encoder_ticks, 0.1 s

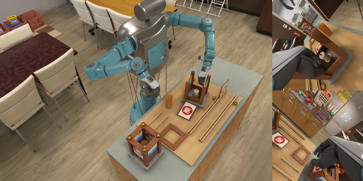R joints 115 89 -95 131 75 -74 44, 401 -361 1156, 0 0 -100, 100 0 0, 16, tips 15 31 124, 21 63 126, 4 62 125. L joints 82 39 -100 94 93 -37 -39, 491 102 944, 18 2 -98, -11 99 0, 18, tips 15 -30 124, 21 -63 125, 4 -63 125. Torso joints 381. Base. Camera 978 -998 2101, -52 45 -73, 72 69 -10
3352,3064,972,3543,2904,1204,2550,16,15,31,124,21,63,126,4,62,125,2986,2496,909,3116,3110,1630,1606,18,15,-30,124,21,-63,125,4,-63,125,381,0,0,2048

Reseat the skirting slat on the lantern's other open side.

3351,3063,971,3543,2903,1204,2550,16,15,31,124,21,63,126,4,63,125,2968,2489,912,3097,3121,1634,1572,18,16,-30,124,21,-63,125,4,-63,125,381,0,0,2048
